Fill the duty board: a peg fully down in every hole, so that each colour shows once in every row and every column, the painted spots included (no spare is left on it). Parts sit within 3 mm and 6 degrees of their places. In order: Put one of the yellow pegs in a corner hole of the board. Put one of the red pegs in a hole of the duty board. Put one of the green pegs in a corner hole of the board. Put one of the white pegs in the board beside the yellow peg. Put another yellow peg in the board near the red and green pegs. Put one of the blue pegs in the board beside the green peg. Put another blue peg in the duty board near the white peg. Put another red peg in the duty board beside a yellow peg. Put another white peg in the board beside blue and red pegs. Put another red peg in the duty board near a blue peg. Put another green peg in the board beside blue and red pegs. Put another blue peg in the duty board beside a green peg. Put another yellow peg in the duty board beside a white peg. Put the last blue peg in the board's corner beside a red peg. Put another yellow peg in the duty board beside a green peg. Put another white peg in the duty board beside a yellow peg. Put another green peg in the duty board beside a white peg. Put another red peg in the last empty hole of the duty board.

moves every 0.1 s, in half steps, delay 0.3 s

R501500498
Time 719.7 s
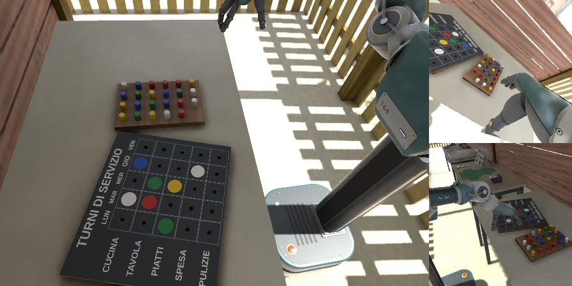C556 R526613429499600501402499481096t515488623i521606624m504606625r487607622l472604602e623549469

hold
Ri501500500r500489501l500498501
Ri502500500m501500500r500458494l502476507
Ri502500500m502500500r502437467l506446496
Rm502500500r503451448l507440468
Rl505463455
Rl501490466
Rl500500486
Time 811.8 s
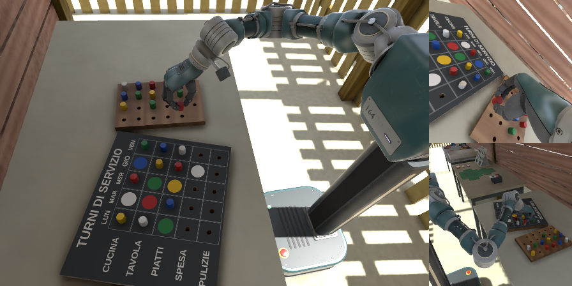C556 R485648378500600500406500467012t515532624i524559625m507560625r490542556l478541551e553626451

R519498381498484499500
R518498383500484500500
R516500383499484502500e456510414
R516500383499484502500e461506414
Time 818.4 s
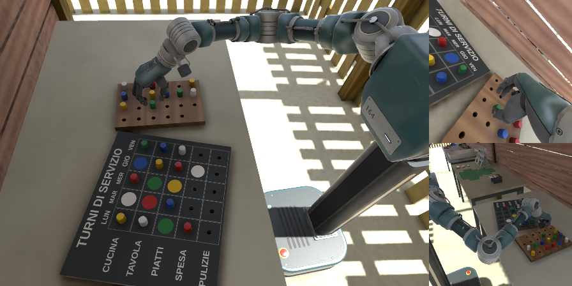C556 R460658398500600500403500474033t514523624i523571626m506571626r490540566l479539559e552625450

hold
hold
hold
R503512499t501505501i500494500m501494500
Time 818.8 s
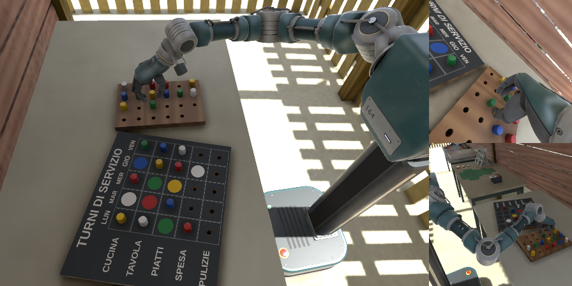C556 R459662403500600501403500476033t514523624i523571626m506571626r490540566l479539559e553626451

R503526499t501510501i500488500m501488500
R503534499t501503499i500498499m500498499
R501528498t500509498i500495499m499495498r500500499l500500499
R503520499t500504500i500496500m500497500r500500501l500500501
R503510497t500502501i500496501r500500501l500500501
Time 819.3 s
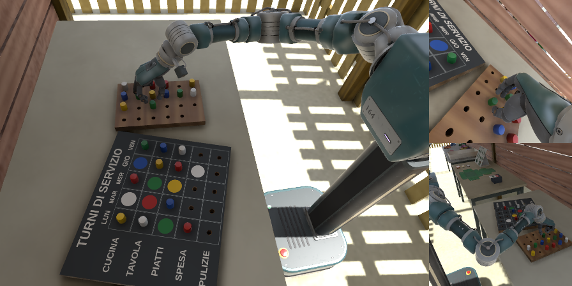C556 R459666403500600501403500476018t515529625i524563625m507563626r490540566l479539559e554627450

Rt500499500i500500499m500501500
Rt501507497i499498498m500499498r500500498l500501498
Rt502513496i499495498m500497498r500500497l501500497
Rt502513496i499494498m500495498r500500497l501500497
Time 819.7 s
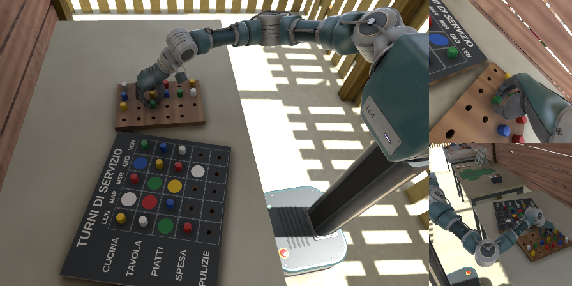C556 R459669403500600501403500476015t515531625i524562626m506561625r490540566l479539560e554628450

Rt501512496i499491498m499494498r500500497l501500497
Rt501507498i499493498m500496499r500500497
Rm500497499r500500497l500500498
Rr500500497l500500498
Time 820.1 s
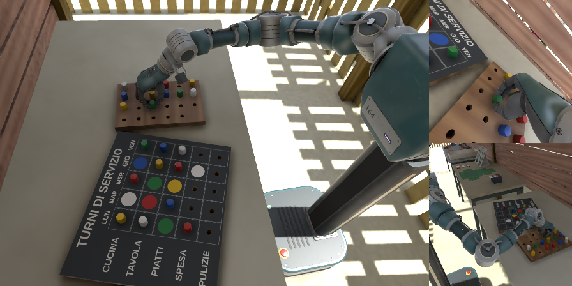C556 R459669403500600501403500476012t515534623i524563625m506560624r490540563l479539557e554628450

Rl500501498
R503496499r500501497l500501498
R503488499
R501478498e496488505
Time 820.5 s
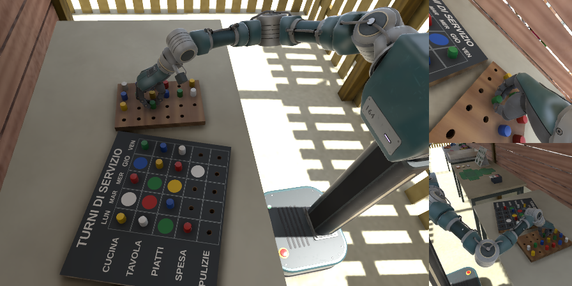C556 R459669403500600501403500476013t515533624i524562625m506560624r490540560l479539554e554628450

R501468498r499501498l500501499
R503452497
R505434493
R512428477500498500500
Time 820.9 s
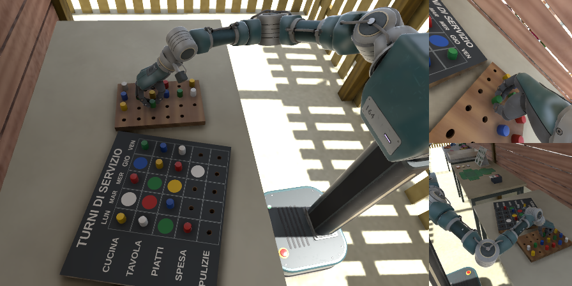C556 R459666403500600501403500476013t515533624i524562625m506560624r490541557l479541552e553626451

R523436447500492500500
R535452421500488500500
R541466408500488500500
R542480407500488500500
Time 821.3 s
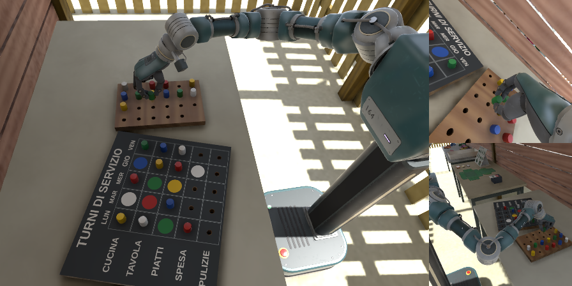C556 R461653398500600501403500474013t515533624i524562625m506560624r490542556l478541551e551623451

R542492405498488499500
R542498405498486499500
R544498405500486500500
R544498405500486500500e474508461
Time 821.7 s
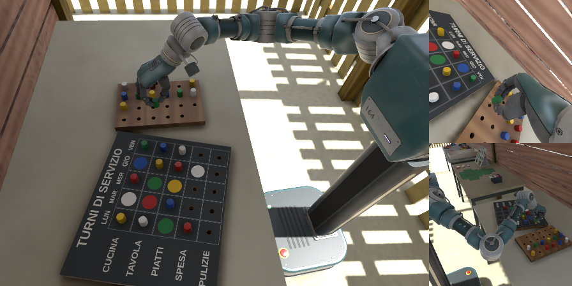C556 R469648379500600500406500466013t515533624i524562625m506560624r490542556l478541551e546625445

R542498405500488500500e473510456
R542498407500488500500
R542498407500486500500
R544500407500486500500
